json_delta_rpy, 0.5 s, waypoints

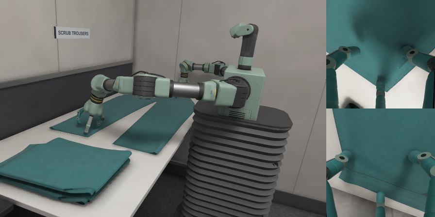R 457 -604 825, 0 0 -100, 100 -1 0, 107, tips 0 -61 147, 53 31 147, -53 31 147. L 703 290 825, 34 0 -94, -48 -86 -17, 80, tips 0 48 147, 41 -24 147, -42 -24 147. Base. Camera 25 1210 1299, 29 -91 -31, -94 -33 8

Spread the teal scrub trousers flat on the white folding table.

{"right": {"position": {"x": 2.6, "y": 3.4, "z": 0.2}, "grip": 0.85, "thumb": {"thumb_x": 0.0, "thumb_y": -8.0, "thumb_z": 0.0}, "index": {"index_x": 7.3, "index_y": 4.5, "index_z": 0.1}, "middle": {"middle_x": -6.8, "middle_y": 4.1, "middle_z": 0.0}}, "left": {"position": {"x": 0.2, "y": 0.2, "z": -0.6}, "rotation": {"roll": 0.1, "pitch": 0.0, "yaw": 0.0}, "thumb": {"thumb_x": 0.0, "thumb_y": 0.0, "thumb_z": -1.0}, "index": {"index_x": 0.4, "index_y": -0.2, "index_z": 0.2}, "middle": {"middle_x": 0.2, "middle_y": 0.3, "middle_z": 0.1}}}
